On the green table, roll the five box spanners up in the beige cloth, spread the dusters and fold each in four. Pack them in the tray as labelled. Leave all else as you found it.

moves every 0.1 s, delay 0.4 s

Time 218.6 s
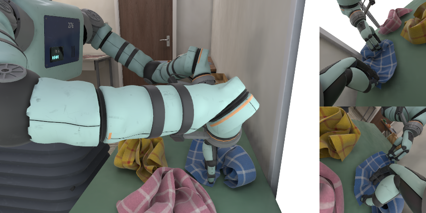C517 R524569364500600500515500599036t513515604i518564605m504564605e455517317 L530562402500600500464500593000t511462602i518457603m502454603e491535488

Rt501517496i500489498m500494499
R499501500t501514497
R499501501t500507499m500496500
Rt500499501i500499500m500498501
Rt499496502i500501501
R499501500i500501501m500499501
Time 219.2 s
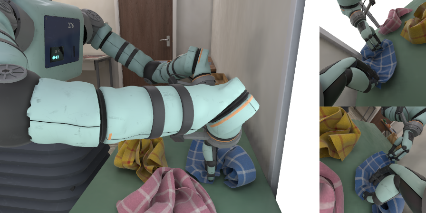C517 R524569364500600500515500599017t514528602i518556604m504559604e455517317 L530562402500600500464500593000t511462602i518457603m502454603e491535488

R499502500t500496501i500502501m500500501
Rt500494501i500504501m500501501
Rt500492501i500505501m500503501
R499501500t500493501i500506501
Rt500493501i500506501
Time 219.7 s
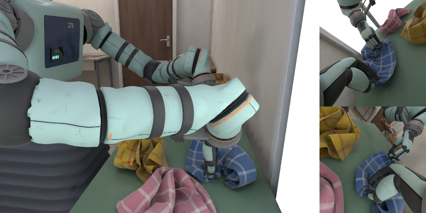C517 R524569364500600500515500599015t513528603i518553604m504556604e455517317 L530562403500600500464500593000t511462602i518457603m502454603e491535488

Rt500497501i500503501m500501502
R499502501t500502500i500500501m500501501
Rt500508498i500496499m500499500
R499502501t501513497i500493498m500498499
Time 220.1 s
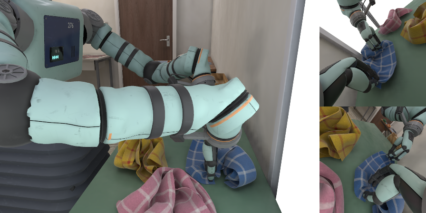C517 R524569364500600500515500599024t513521604i518557605m504558604e455517317 L530562402500600500464500593000t511462602i518457603m502454603e491535488

R499501501m500498500
Rt501513496i500492498m500497500
R498501501t501510497i500493498m500497500
Rt500506498i500495499
R499501500t500501500i500498500m500499501
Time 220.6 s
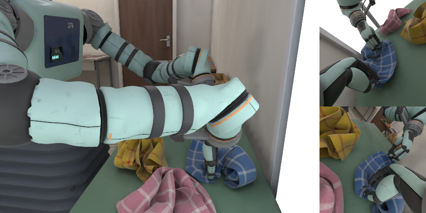C517 R524570364500600500515500599010t514531602i518552604m504555603e455517317 L530562402500600500464500593000t511462602i518457603m502454603e491535488

Rt500499501i500500501m500500501
Rt499497501m500501501
Rt499497501i500501501m500501501
hold
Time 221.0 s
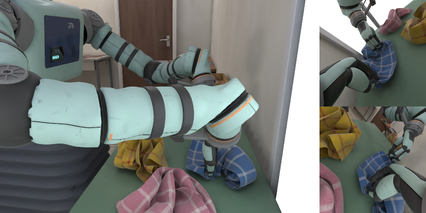C517 R524570364500600500515500599005t514534602i518550604m504553603e455517317 L530562403500600500464500593000t511462602i518457603m502454603e491535488

Rt500498501i500502501
Rt500497501
Rt500501500i500501500m500500501
Rt501507498i500497499m500498500
R499501500t501512496i500494498m500497500
hold
Rt502515493i499490496m500495498
Rt502519491i499487495m500494498
Rt503523488i499484493m500493498
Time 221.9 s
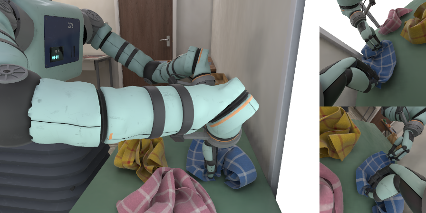C517 R524569364500600500515500599005t513533603i518549604m504552604e455517317 L530562403500600500464500593000t511462602i518457603m502454603e491535488

Rt503523487i499483492
R499501501t503524487i498482492m500495498
Rm500495498
Ri500481492
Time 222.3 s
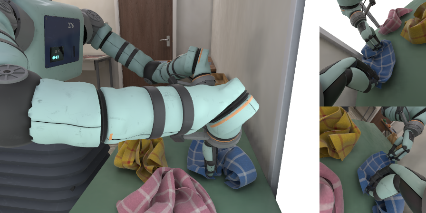C517 R524570364500600500515500599000t514536602i518548604m504547602e455517317 L530562402500600500464500593000t511462602i518457603m502454603e491535488

Rt505524486i501480491m501495498
Rt505525486
hold
hold
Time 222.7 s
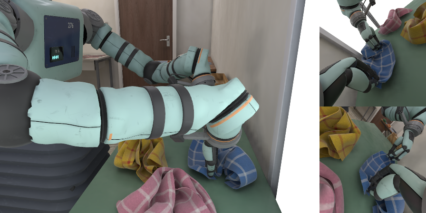C517 R524569364500600500515500599000t512536602i516548604m503546602e455517317 L530562402500600500464500593000t511462602i518457603m502454603e491535488

R498498501m500494498
R497495500
R498493500499501500500
R498492500i499480491m500494497
R498491499500505500500t504526486
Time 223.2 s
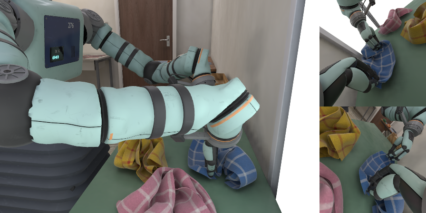C517 R524569364500600500515500599000t513537602i517548604m504546603e455517317 L530562402500600500464500593000t511462602i518457603m502454603e491535488

R498489498500509500500
R497490497500511500500i499480490
R497490497500511500500t505527485i499479490m500493497
R497490498500511500500
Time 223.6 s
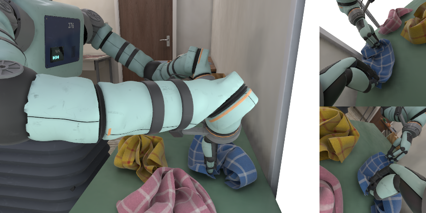C517 R524567363500600499519501598000t512536602i517548605m504545603e454515315 L530562402500600501464500593000t511462602i518457603m502454603e491535488

R498490499500510500500
R498493499500506500500i498478489m500492496
hold
hold
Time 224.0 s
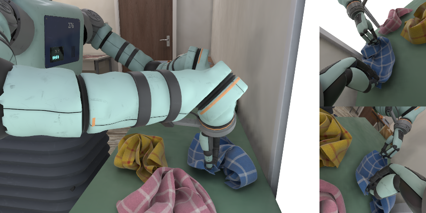C517 R523562362500600499537501593000t512537603i518548605m504545604e450513311 L530562402500600501464500593000t511462602i518457603m502454603e491535488

Rt505527484
hold
R500493502500502500500 L499493502
R502482503500505500500 L501481504500498500500
R503474504500507499500 L502473505500497500500
